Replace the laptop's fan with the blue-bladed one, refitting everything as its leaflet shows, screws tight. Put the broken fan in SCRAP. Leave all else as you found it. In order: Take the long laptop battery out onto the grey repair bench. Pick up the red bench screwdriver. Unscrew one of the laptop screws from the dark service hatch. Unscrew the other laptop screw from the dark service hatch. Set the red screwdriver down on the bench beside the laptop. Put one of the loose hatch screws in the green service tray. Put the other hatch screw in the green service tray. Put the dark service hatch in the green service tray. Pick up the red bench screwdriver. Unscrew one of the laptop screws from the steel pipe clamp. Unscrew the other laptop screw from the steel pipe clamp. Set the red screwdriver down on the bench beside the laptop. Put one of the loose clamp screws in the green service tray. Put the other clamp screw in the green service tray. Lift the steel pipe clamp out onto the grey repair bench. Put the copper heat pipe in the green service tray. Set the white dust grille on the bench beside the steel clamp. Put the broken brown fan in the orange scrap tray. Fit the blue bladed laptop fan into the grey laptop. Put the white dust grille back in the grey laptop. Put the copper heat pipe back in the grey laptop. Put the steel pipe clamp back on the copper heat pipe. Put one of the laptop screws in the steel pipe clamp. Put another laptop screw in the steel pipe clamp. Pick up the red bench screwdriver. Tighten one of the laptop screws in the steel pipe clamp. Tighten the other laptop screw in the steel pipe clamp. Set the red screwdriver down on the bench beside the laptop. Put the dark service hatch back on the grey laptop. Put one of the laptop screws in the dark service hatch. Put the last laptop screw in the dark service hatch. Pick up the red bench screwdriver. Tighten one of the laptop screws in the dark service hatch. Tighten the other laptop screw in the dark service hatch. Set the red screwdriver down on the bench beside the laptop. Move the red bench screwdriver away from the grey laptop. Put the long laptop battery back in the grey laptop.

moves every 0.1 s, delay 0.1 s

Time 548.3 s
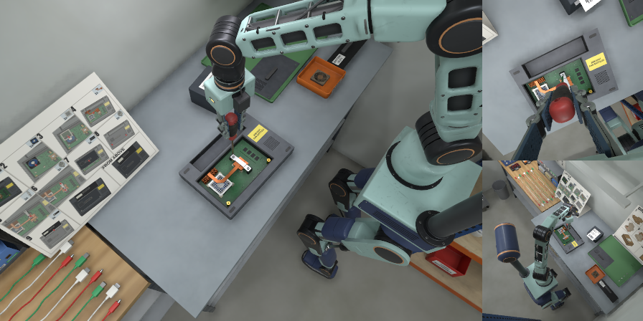C563 R494672360500600500574500567031e575573342

R499498493504455495500
R499499491505453494500
R498500489506453493500
R498499489505453491500
R498499488505454489500
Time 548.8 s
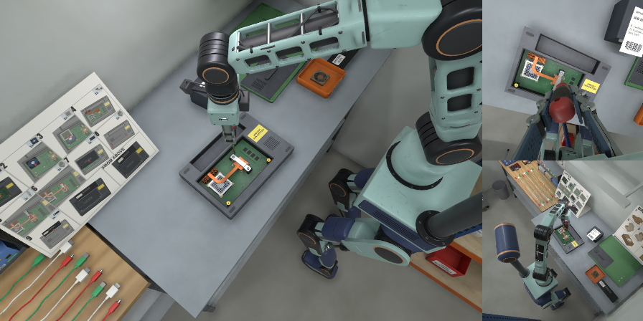C563 R494671356506599512497488599031e573574342

R499500487505453487500
R498501485505454485500
R498502484505456484500
R497505482507456482500
R497508478509456481500e483514478
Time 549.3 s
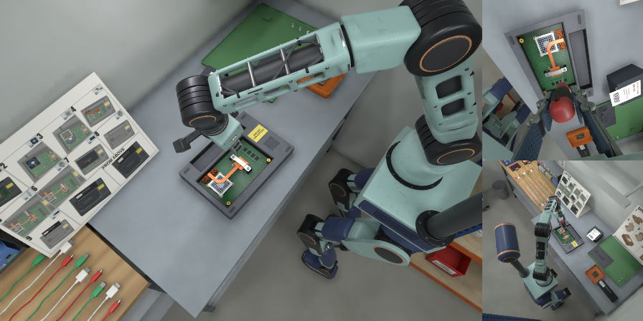C563 R493672348515594531420493559031e566579338

R495512472514458482500
R495515468518460485500
R493520462524463492500
R492525457528465501500
R493529454528466510500
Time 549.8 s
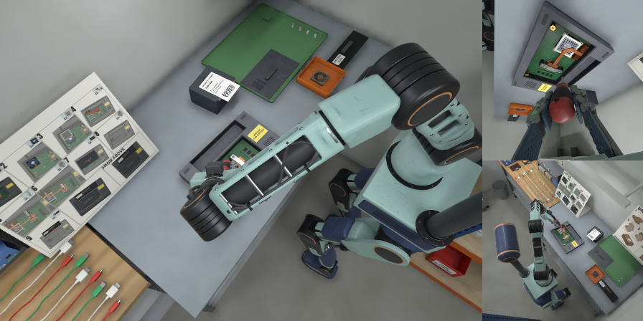C563 R490681331501573569401511490031e558588321

R494530453526466516500
R497531456523467519500
R501534456521467520500
R505538460518470519500
R508542467515475517500
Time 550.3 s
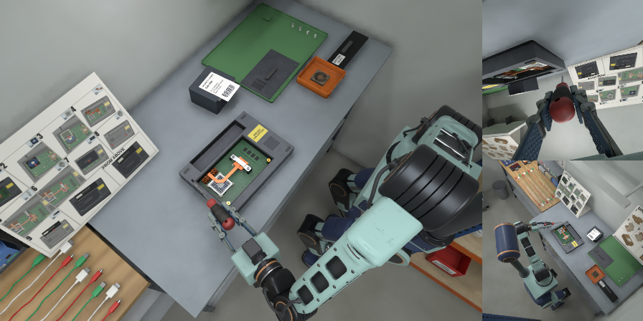C563 R488698306438526574424501435031e563602290

R506542480509484511500
R503537491504492506500
R501526497501497502500
R501515500
hold
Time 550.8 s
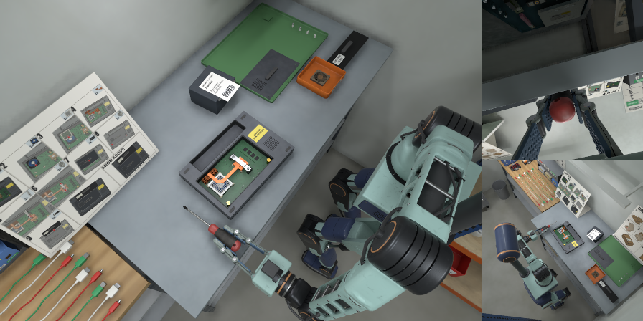C563 R490716298421507561439500421031e565627272

R500501501500500500500
hold
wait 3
R500500500
R500502500
R500505500
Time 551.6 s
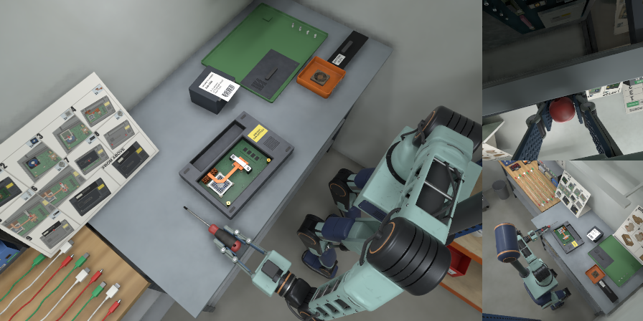C563 R490717299421507561439500421031e565628272

R500506500
R500505500
R500505500
R500505500
R500500500
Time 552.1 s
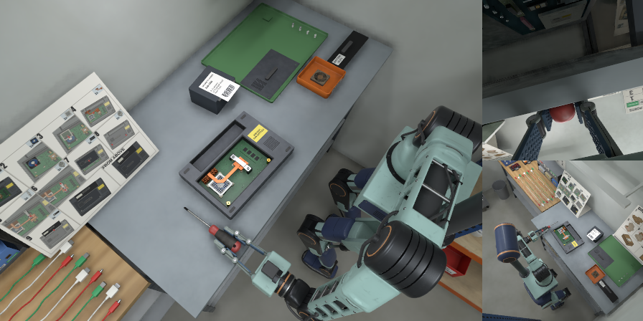C563 R490719299421506561439500421031e565631271

hold
hold
R500500500
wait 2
R500500500500500500521
hold
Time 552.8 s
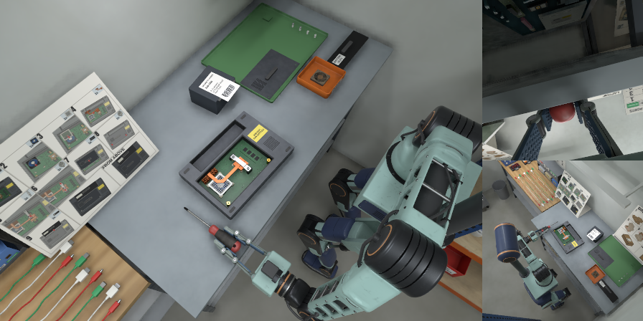C563 R490719299421507561439500421031e565630271

hold
hold
hold
hold
R500496500
R500488500499500500500
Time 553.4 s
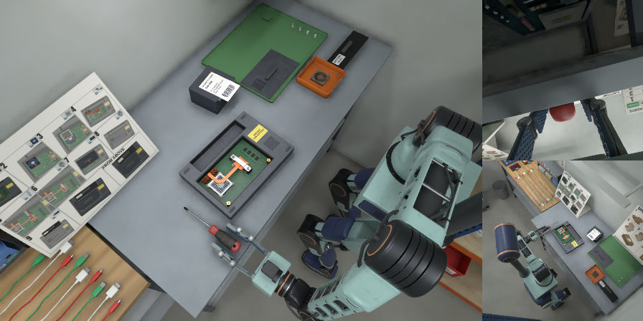C563 R490719299421507561439500421053e565630271

R499476503497504500500
R498463507494509499500
R497458514487518500500
R495460522480529501500
R496468531478534500484
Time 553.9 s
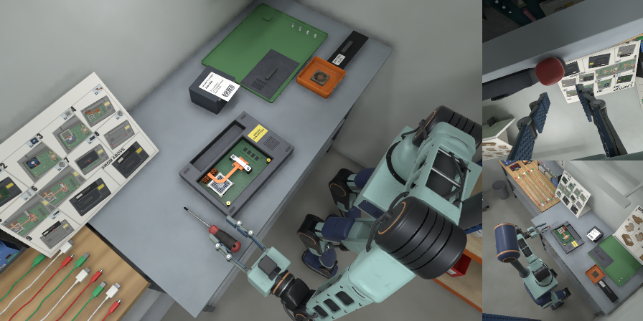C563 R489704302430514570428492431052e565615278

R501476542479535497500
R506484549482529493500
R509489552485522490500
R513492553487516489500
R514494552488512489500
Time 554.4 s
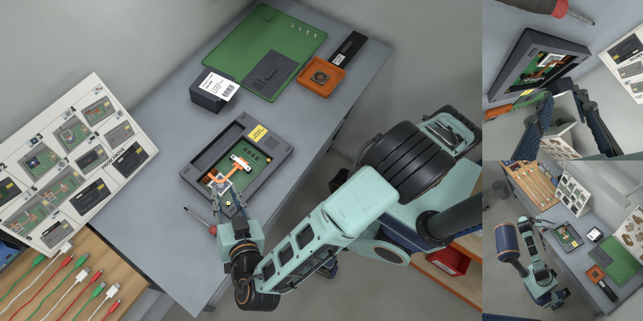C563 R491692324479547586402485484036e557599301

R514495552488509488500
R515496552488507488500
R515496551488504489500
R516497551488503489500
R516497552488502490500
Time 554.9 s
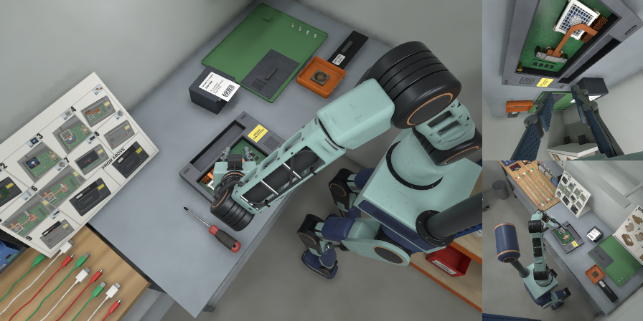C563 R499690352504567574400505501036e559586324

R516498552487501492500
R516498551487501494500
R516498551487502496500
R515498550487503498500
R516498551488503500500
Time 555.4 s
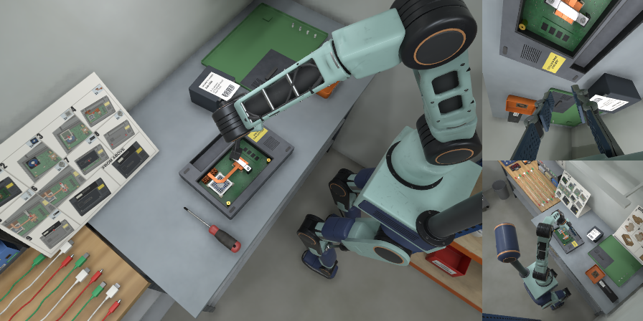C563 R507688381516582555402518500036e567578343

R516498552488504502500
R515499550488506504500
R515499550489509505500
R515499551490511507500
R515499551490514509500
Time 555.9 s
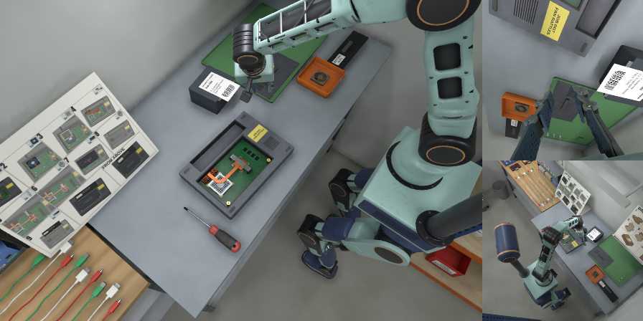C563 R516688409516593534401514507036e574576359

R514500550490518510500
R514502550490521510500
R515505551489524510500
R514513547490523509500
R512525542491520507500
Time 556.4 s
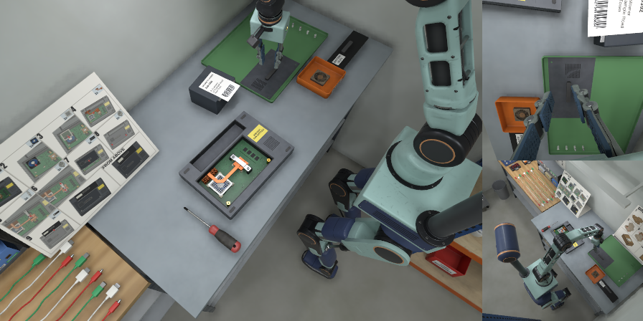C563 R524688436506599510408502540036e579580377

R508536528494514505500
R503543512
R500540502
R500529499501500500500
R500516499
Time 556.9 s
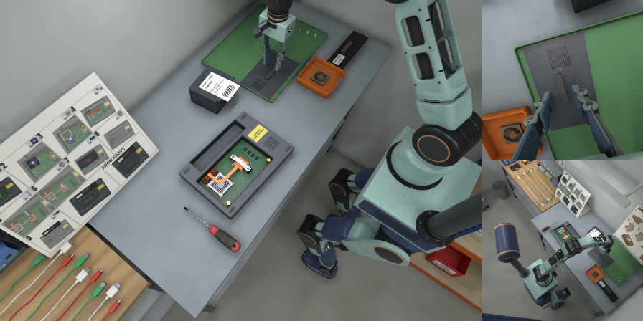C563 R528707449500600500419500558036e576591392

hold
hold
hold
hold
R502506501
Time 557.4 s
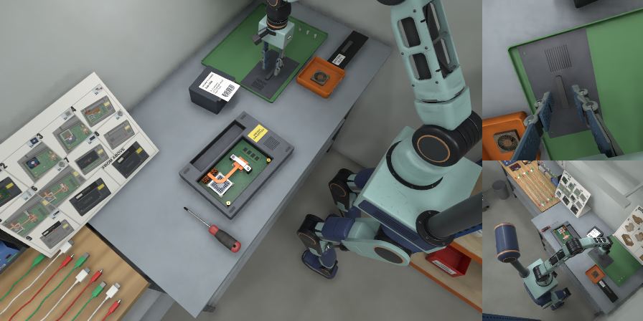C563 R528711449500600500419500558036e575592393

R503511501500501500500
R502512501
R501510500
R500506500
hold
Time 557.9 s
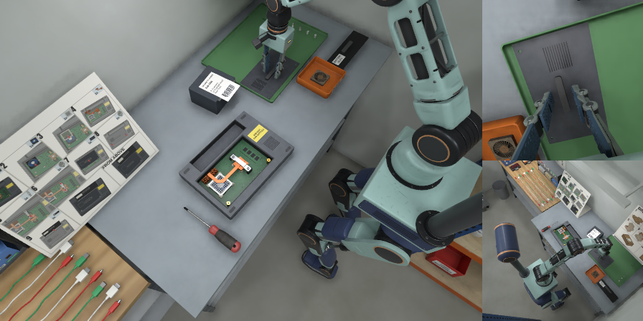C563 R529716449500600500419500559036e575594395

hold
R500500500500500500464
hold
hold
hold
hold
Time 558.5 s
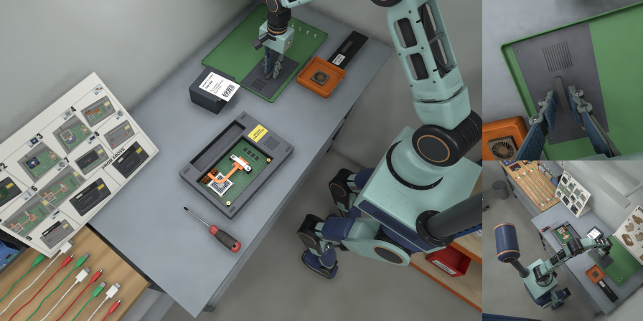C563 R529716449500600500419500559018e574594395

hold
hold
hold
R500499500
R501497500
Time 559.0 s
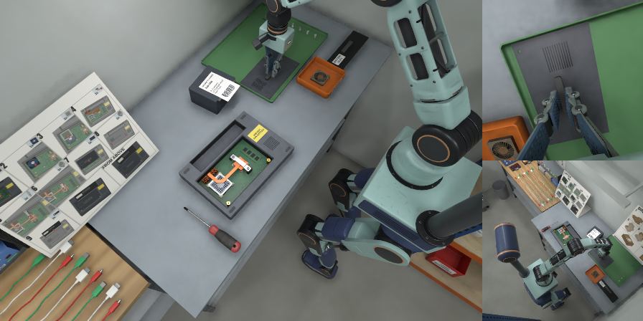C563 R529716449500600500419500559012e574594395

R501494501
R501491501
R500489501
R500492500
hold
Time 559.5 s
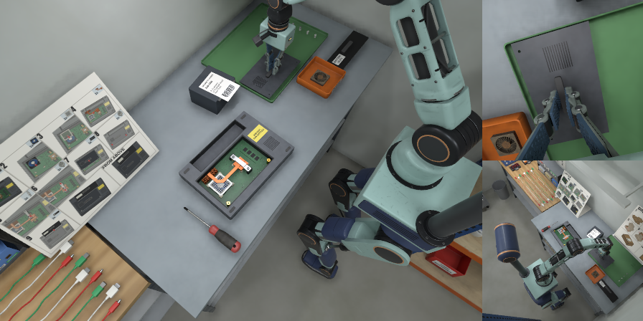C563 R529713450500600500419500559012e575593394

hold
hold
R500489500e499496495
R499477499
R497464494
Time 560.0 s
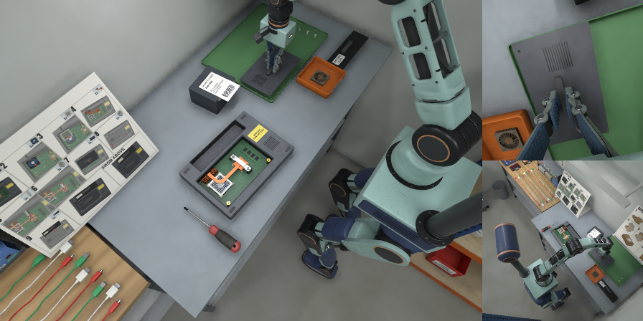C563 R529709450500600500419500559012e576592393

R495460485
R490469469500501499500
R485482455500502499500
R483493449
R483498447499501500500
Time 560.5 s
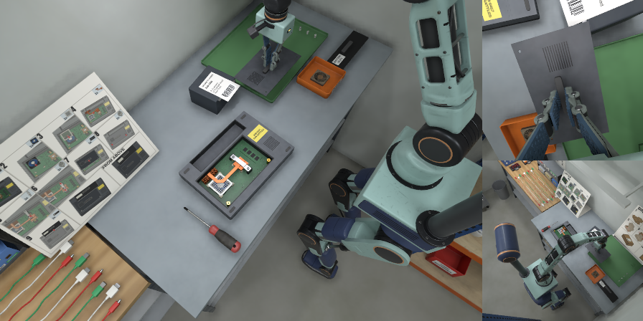C563 R524694434500600501420499561012e579582381

R482500447499502500500
R482500448
R482500448499501500500
R483500447499502500500
R483499448
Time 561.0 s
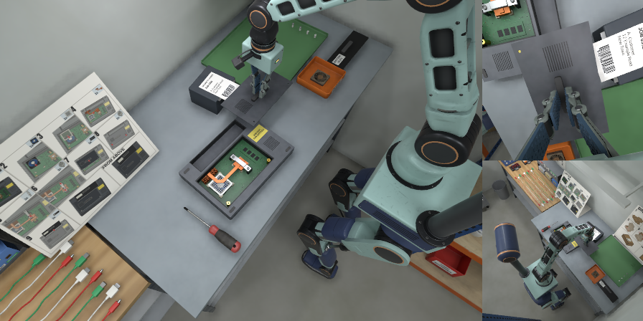C563 R514694405500600500422500563012e578577369

R483500448500501500500
R482500448500501500500
R482500448500501500500
R483500448499501500500
R483500447499502500500
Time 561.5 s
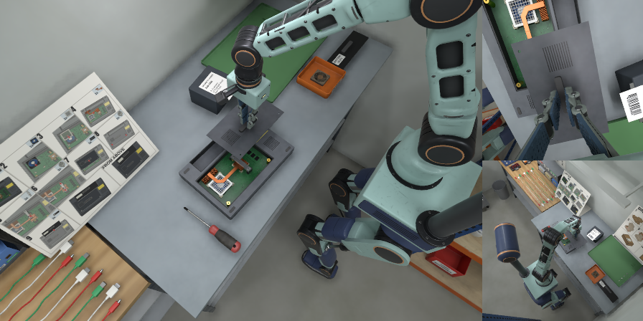C563 R504694377500600501424500565012e575575358

R483501448
R483505450500501501500e488505480
R486516459500501501500
R489526469
R494526485
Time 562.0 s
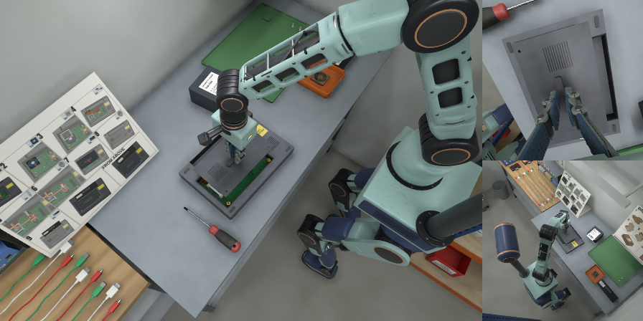C563 R496699351500600501425500567012e569577349

R498520495
R501511500
hold
hold
R500500500
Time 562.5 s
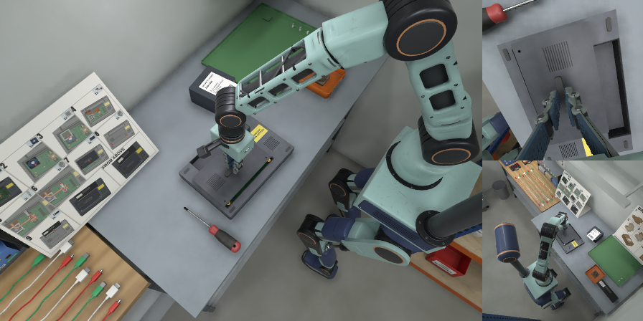C563 R495706349500600500425500567012e563581348

hold
R501501500
R503502500
R504502500
R503502500
R503502500
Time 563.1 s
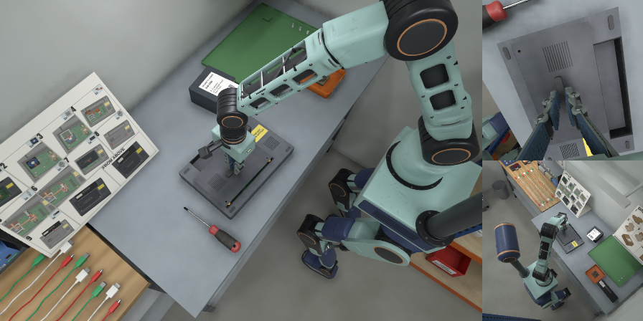C563 R496707349500600500425500567012e564581348

R504503500
R502504500
R500505500
R500505500
R500505500
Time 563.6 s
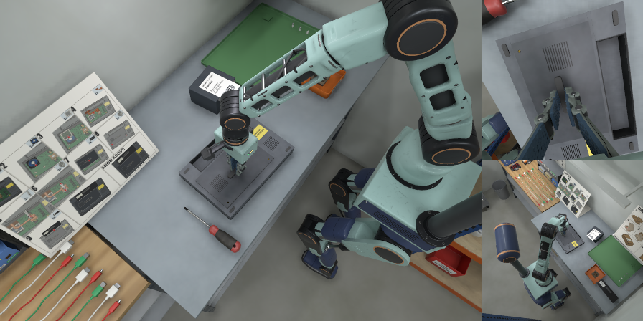C563 R497709349500600500425500567012e563581348

R500500500
hold
R500499500
hold
hold
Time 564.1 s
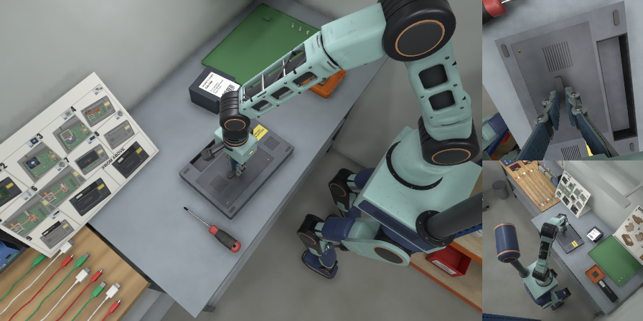C563 R497709349500600500425500567012e563581348

hold
R501500499
R502501499
R501501500
R501501502
R500501502
R498501501
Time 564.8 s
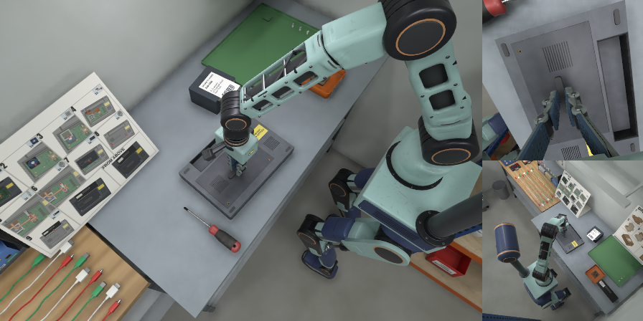C563 R497709349499600500425500566012e563581348

R498501499
R499500498
R500500499
R501500499
hold
R500500500
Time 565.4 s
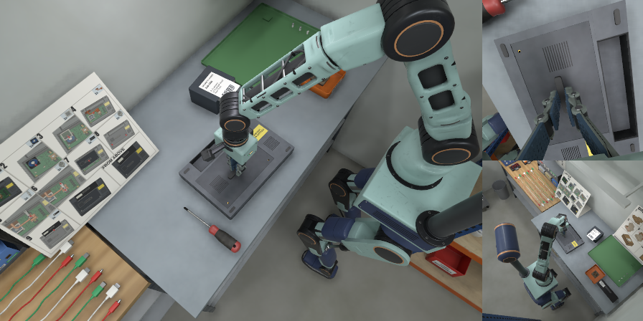C563 R497710349500600500425500567012e563581348

hold
hold
R500500500500500500524
hold
hold
hold
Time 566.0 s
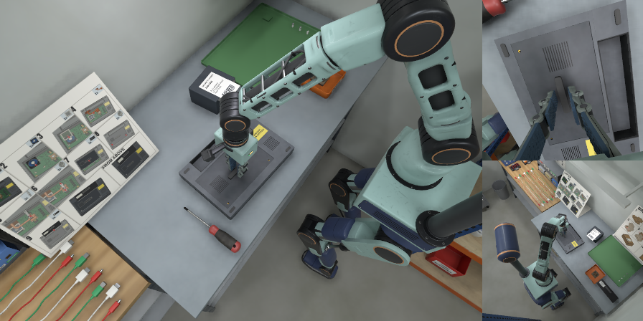C563 R497710349500600500425500566030e563581348

hold
hold
R500495501
R500485502
R504481512500503500482
R511483529500508501500
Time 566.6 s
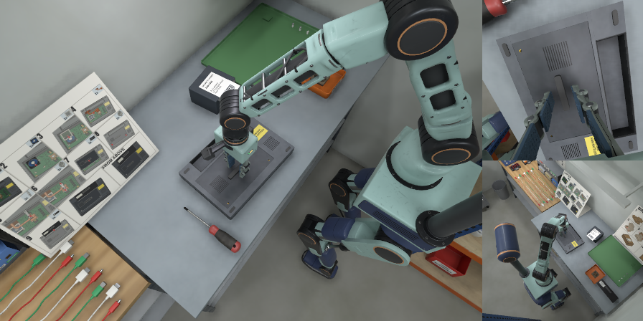C563 R497707349500600500425500567036e564580348

R517490543499512502500
R519496547499514502500
R520499549500515502500
R519500548500514502500
R519500549500514502500
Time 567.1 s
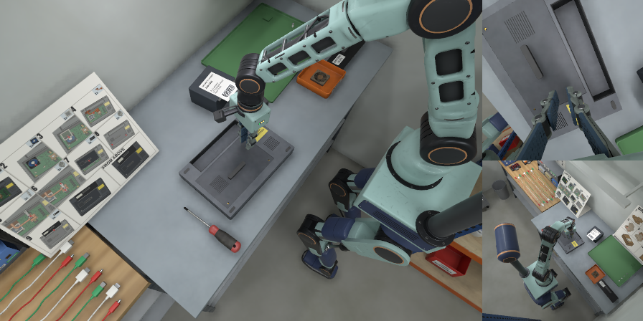C563 R506702370496600500441498581018e573575354

R519500549500514501500
R519500549500514501500
R519500549501514502500
R519500549501514502500
R520500549500514502500
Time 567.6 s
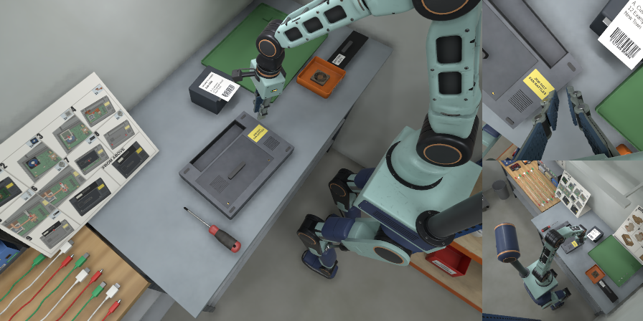C563 R516702397493600501465497594018e578575363

R519500548500514502500
R520500549501514502500
R519500549501514502500
R519500550500514502500
R519500550500514502500e500508519
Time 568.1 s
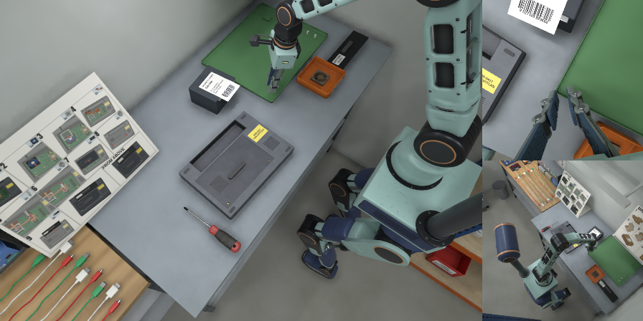C563 R527702424490599503491496599018e581576372

R519500550500514502500e499509518
R519500548500514502500
R520500550501514502500
R520500550501514502500
R519500549501514502500
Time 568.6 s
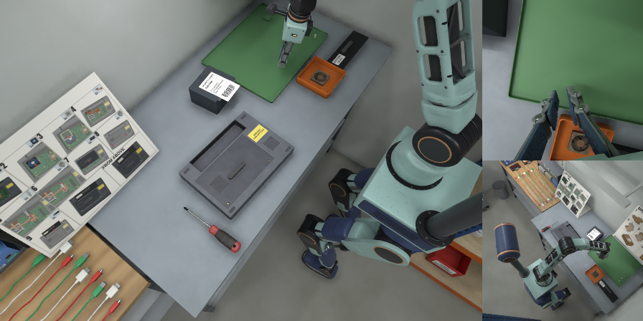C563 R538702451487599506518497598018e582582384

R519500549501515502500
R519500548500514502500
R520500550500514502500
R519501549501514502500
R519501550501515503500
